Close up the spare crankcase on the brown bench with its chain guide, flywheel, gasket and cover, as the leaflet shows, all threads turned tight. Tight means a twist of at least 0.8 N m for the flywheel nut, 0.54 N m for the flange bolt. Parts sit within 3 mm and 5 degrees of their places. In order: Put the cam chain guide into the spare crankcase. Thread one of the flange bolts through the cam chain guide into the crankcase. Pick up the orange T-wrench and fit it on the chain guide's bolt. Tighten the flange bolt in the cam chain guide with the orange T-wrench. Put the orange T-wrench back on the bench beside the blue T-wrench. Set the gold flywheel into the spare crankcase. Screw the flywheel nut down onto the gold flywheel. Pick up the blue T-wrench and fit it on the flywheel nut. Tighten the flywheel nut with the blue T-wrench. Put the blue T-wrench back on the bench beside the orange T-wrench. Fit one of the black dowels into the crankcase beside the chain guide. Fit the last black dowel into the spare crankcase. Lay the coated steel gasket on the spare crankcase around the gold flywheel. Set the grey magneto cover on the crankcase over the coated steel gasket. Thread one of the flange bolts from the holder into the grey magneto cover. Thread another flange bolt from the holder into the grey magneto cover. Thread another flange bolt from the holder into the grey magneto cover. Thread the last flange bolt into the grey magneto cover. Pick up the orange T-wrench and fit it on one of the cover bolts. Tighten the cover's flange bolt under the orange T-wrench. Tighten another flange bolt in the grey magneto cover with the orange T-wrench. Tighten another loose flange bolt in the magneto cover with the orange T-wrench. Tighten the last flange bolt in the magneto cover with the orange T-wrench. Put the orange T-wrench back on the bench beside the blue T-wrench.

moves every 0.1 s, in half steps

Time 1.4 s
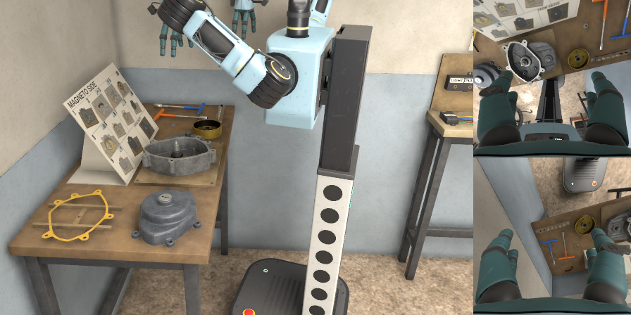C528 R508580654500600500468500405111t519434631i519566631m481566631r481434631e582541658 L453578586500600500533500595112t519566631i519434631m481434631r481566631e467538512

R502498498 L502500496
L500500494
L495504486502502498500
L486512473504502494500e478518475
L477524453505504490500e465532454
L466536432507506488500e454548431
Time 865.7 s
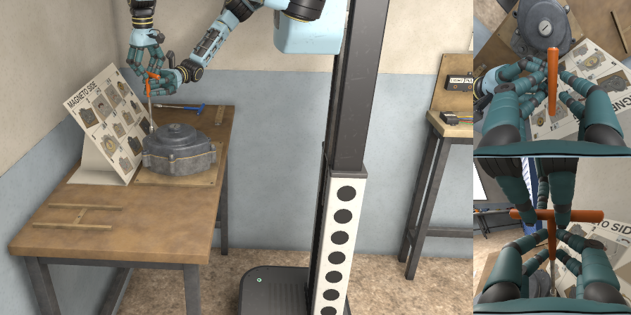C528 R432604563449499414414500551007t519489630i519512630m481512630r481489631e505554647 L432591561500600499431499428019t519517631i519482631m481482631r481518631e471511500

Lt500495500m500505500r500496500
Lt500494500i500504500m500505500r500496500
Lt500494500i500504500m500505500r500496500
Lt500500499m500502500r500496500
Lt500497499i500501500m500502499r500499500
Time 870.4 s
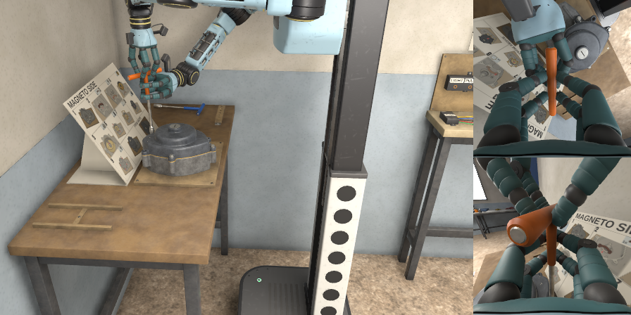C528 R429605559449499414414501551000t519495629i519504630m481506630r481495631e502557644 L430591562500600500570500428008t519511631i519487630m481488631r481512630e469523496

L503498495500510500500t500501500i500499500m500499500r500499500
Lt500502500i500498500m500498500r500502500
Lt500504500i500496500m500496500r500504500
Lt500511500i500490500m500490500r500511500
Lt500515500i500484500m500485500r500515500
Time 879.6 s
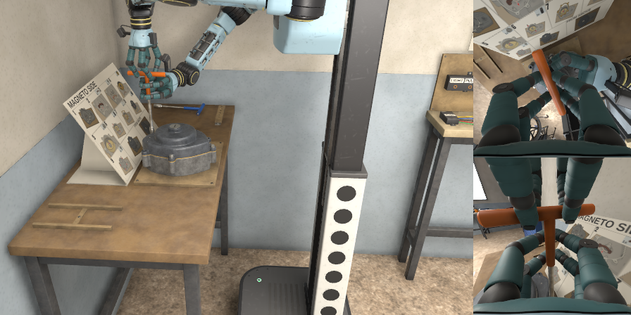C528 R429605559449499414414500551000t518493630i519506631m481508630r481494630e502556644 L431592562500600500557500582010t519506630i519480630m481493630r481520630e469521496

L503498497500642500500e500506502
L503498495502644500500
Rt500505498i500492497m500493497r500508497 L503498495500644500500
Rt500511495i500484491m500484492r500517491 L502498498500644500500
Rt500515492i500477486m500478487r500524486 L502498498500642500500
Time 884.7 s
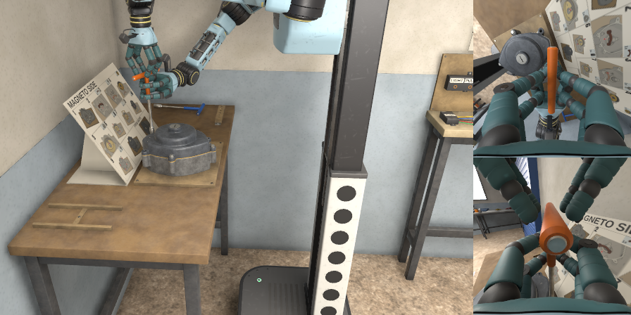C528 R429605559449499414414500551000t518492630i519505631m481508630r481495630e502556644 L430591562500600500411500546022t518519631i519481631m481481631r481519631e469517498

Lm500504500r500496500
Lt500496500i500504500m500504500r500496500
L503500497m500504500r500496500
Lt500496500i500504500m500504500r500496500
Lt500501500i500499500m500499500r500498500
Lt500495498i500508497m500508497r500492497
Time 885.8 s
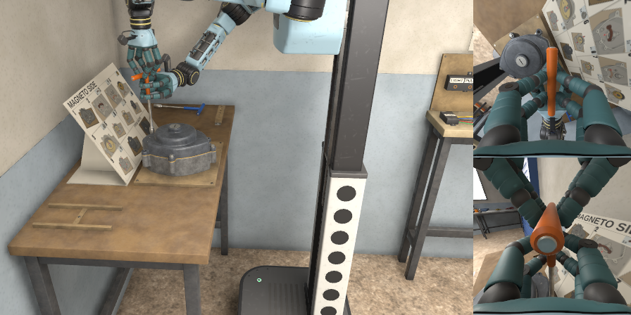C528 R429605559449499414414500551000t518492630i519505631m481508630r481495630e502556644 L430592562500600500418500557009t518512630i519487630m481487630r481512630e469517498

L503498497500618500500
L503498497500630500500e500510498
L502498498500634500500
L503498497500636500500
Ri500497498 L503498497500636500500
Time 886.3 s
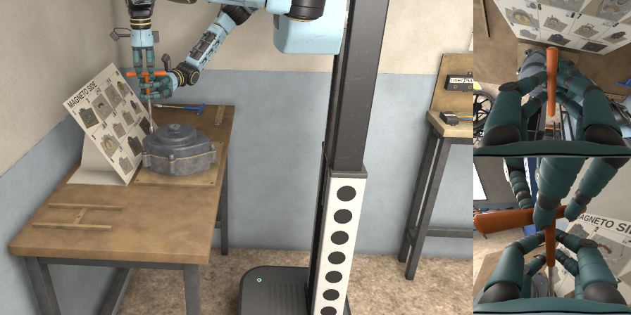C528 R429605559449499414414500551000t518492630i519505631m481508630r481495630e502556644 L430592562500600500499500600009t518512630i519487630m481487630r481512630e469519497

L503498495502636500500
L501498496502636500500
Rt500504498i500493497m500493497r500508497 L503498497500636500500
Rt500510495i500484491m500484492r500517491 L503498497500636500500
Rt500515493i500477487m500477488r500524486 L503498497500636500500
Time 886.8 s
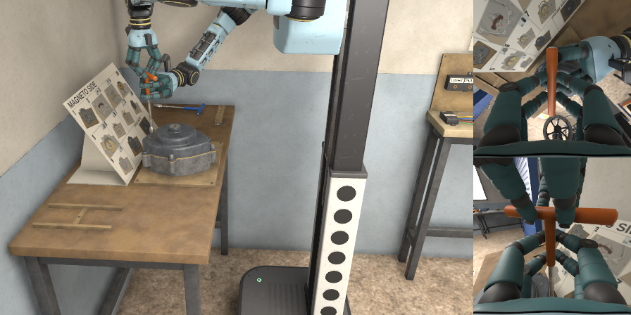C528 R429605559449499414414500551000t518493630i519504630m481506630r481495630e502556644 L431592562500600500584500555009t518512630i519487630m481487630r481512630e469522496

L503498497500636500500e502504500
L502498498500636500500
L502498498502636500500
Rt500514493r500524486 L502498498502634500500
L503498495502634500500
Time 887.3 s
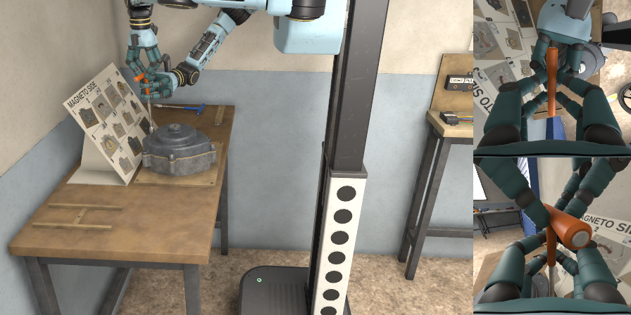C528 R429605559449499414414501551000t518495630i519504630m481506630r481495631e502556644 L430592562501600500592499460009t518512630i519487630m481487630r481512630e469523496

L503498495500628502500
Ri500478487 L503498495500592502500
L503498497500550500500t500490496i500517493m500517492r500484493
Lt500497499i500506498m500506498r500494498
Lt500501500i500499500m500499500r500501500
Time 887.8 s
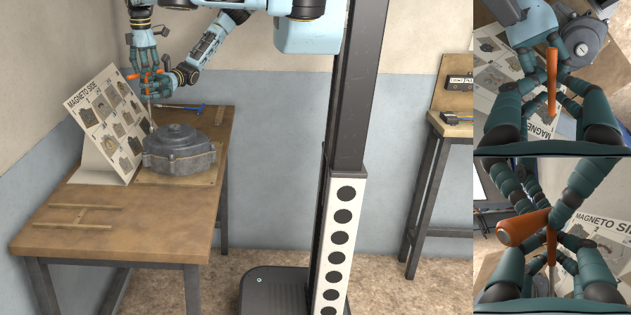C528 R429605559449499414414501551000t518495630i519504630m481506630r481496631e502556644 L431592562501600500560499420010t518513630i519486630m481486631r481513630e469524496

L502498498t500503500i500497500m500497500r500503500
Lt500505500i500495500m500495500r500505500
Lt500515501i500486500m500485500r500515500
L503498497t500513501m500487500
Li500491500m500491500r500510500
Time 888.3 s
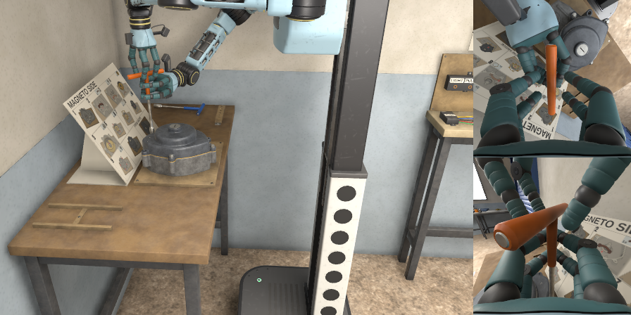C528 R429605559449499414414500551000t518495630i519505631m481506630r481496631e502556644 L430592562501600500560499420037t518526631i519474631m481473631r481526631e469524496

hold
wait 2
L503496497
Rt500513493r500523486 L503492497
Rt500507496i500486492m500487493r500514492 L503474497
Rt500500499i500497498m500497499r500504498 L503460497500492500500
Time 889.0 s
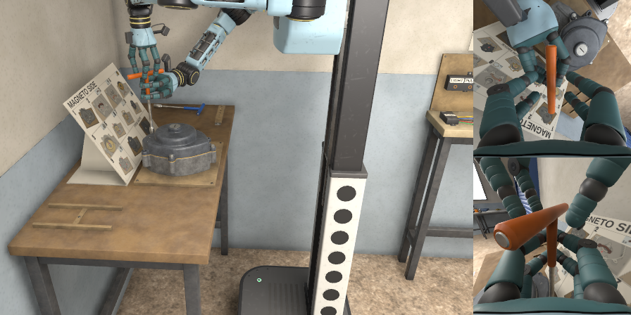C528 R429605559449499414414500551000t518494630i519505630m481506630r481495631e502556644 L430590562501600500560499420040t518528631i519472631m481472631r481528631e469523496

Rt500499500i500498499m500499499r500503499 L503462497500454500500
Rr500503498 L503476495500408500500
L502488498500376500500
L502494498500362500500e503488503
L502498498500358500500
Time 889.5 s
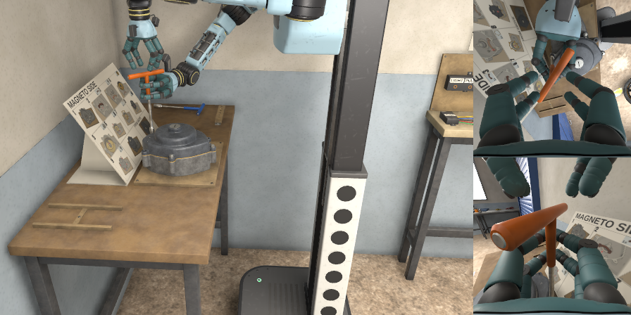C528 R429605559449499414414500551000t518492630i519505631m481508630r481494631e502556644 L431585562501600500592499461040t518528631i519472631m481472631r481528631e469520496

L503500495500358502500
Rt500502499 L503500497500358500500
L503498495500358500500
L502498498500358500500
L503498497500358500500
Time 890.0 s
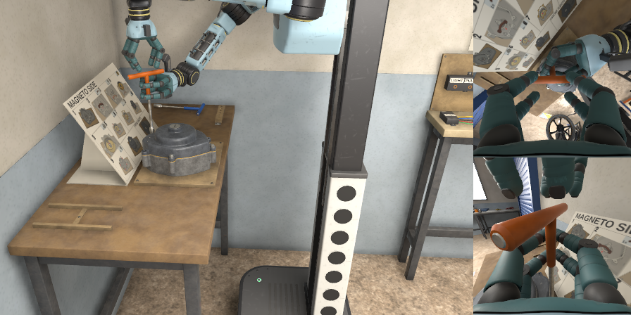C528 R429605559449499414414500551000t518492630i519505631m481508630r481494630e502556644 L430585562500600500580499560040t518528631i519472631m481472631r481528631e469518496

L503498497500358500500e502490508
L503498497500356500500
L503498497500356500500
L503500497500358500500
L503500497500358500500
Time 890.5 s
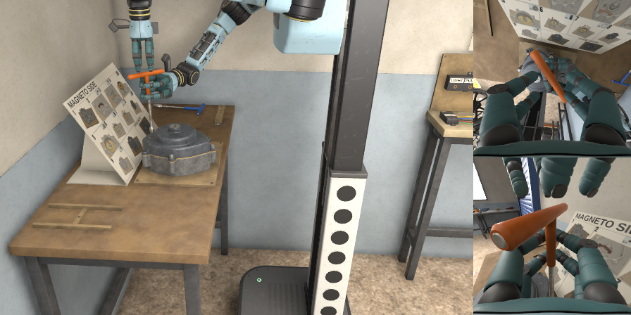C528 R429605559449499414414500551000t518492630i519505631m481508630r481494630e502556644 L430585562500600501478499597040t518528631i519472631m481472631r481528631e469515496

L502498498498358500500
L503498497500358500500e505486511
L503498497500358500500
L503498497500358500500
L503498497500358500500
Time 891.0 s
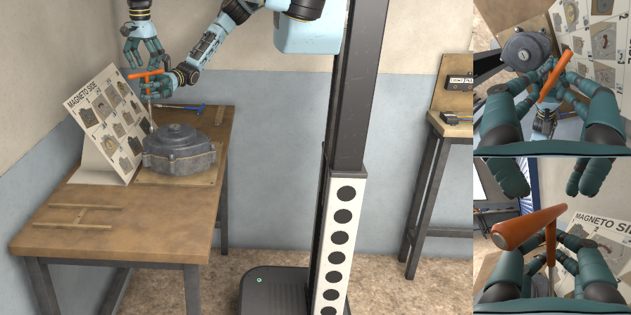C528 R429605559449499414414500551000t518492630i519505631m481508630r481494630e502556644 L431585562500600500405500530040t518528631i519472631m481472631r481528631e470512498

L502498498500358500500
L502498498500356500500
L502498498500356500500
L503500497500358500500
L503498497500358500500e508486517
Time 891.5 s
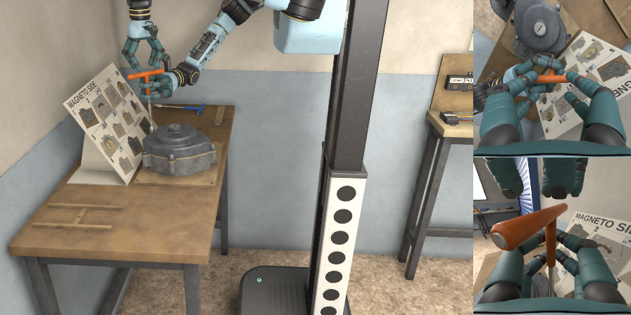C528 R429605559449499414414500551000t518492630i519505631m481508630r481494630e502556644 L430585562500600500427500432040t518528631i519472631m481472631r481528631e471510500

L503498495500358500500
L503498495500358500500
L503498495500366500500
L503500497500404500500
L502498498500448500500
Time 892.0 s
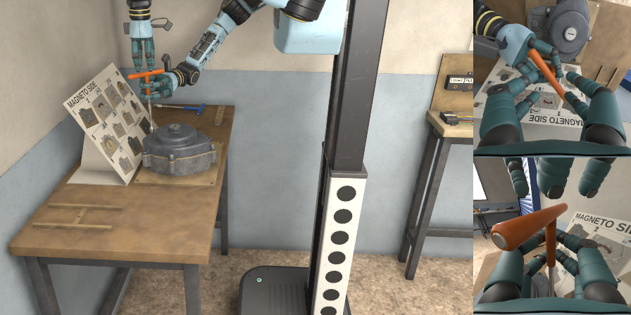C528 R429605559449499414414500551000t518492630i519505631m481508630r481494630e502556644 L431585562500600499515499401040t518528631i519472631m481472631r481528631e473506502

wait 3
Rt500502500
hold
hold
Ri500496498 L505500497
Rt500502499
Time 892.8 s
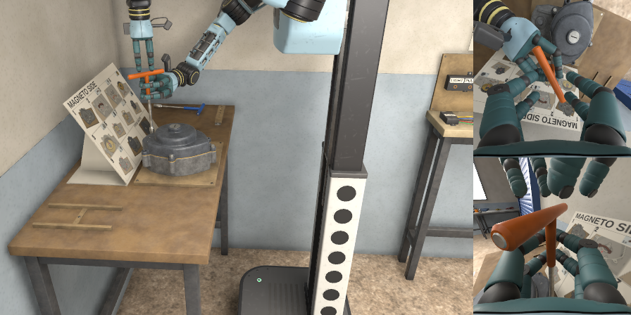C528 R429605559449499414414500551000t518492631i519506631m481508630r481494630e502556644 L430585562501600499523499403040t518528631i519472631m481472631r481528631e473506502

hold
hold
L506508499500490500500
L508518500500480500500
L508526500500480500500
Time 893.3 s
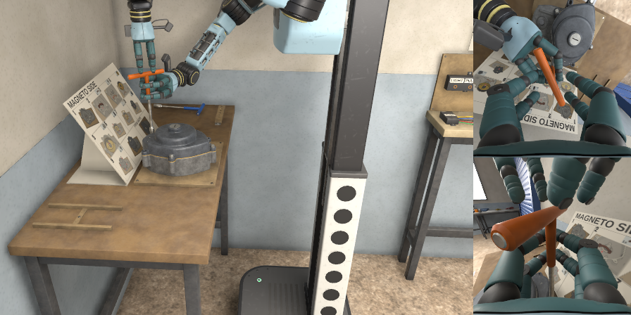C528 R429605559449499414414500551000t518492630i519505630m481508630r481494630e502556644 L431587562501600499527499404040t518528631i519472631m481472631r481528631e473507503

L506528499
L503524497
L503518497t500495500i500504500m500505500r500496500
L503510497
Li500504500r500496500
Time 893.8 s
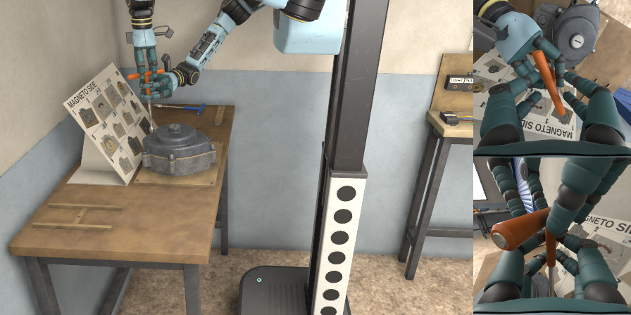C528 R429605559449499414414500551000t518492630i519505630m481508630r481494630e502556644 L431592562501600499532499405033t518524631i519475631m481476631r481526631e473509503

Ri500497498 Lt500495500i500504500m500505500r500496500
Li500504500m500505500r500496500
Lt500495500i500504500r500496500
Lt500495500i500504500m500505500r500496500
Lt500496500i500504500m500505500r500496500
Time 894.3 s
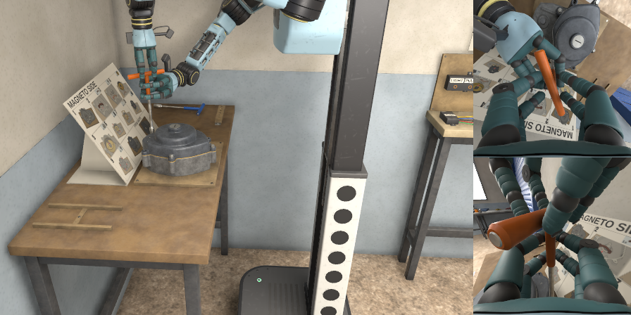C528 R429605559449499414414500551000t518493630i519506630m481508630r481494630e502556644 L431592562501600499532499405022t518517631i519479631m481482631r481521631e473509503

Lt500495500i500499500r500496500
Lt500495500m500505500r500496500
Lt500495500m500504500r500496500
Lt500495500m500504500r500495500
Lt500495500m500505500r500501500
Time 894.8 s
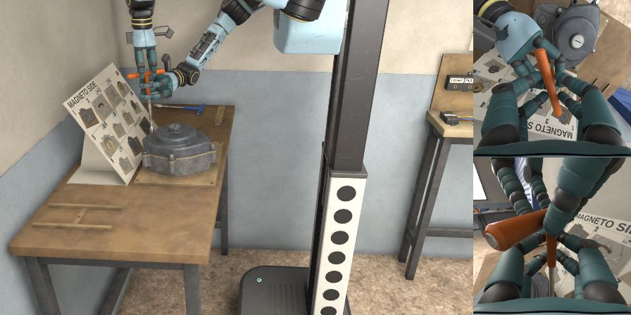C528 R429605559449499414414500551000t518493630i519506630m481508630r481494630e502556644 L431592562501600499532499405016t518510631i519477631m481487631r481516631e473509503

Lt500495500m500502500r500501500
Ri500496499 Lt500495500m500499500
Lt500496498i500509498m500508497r500489497
Lt500491495i500518494m500518492r500481493
Lt500487491i500526489m500526486r500475488
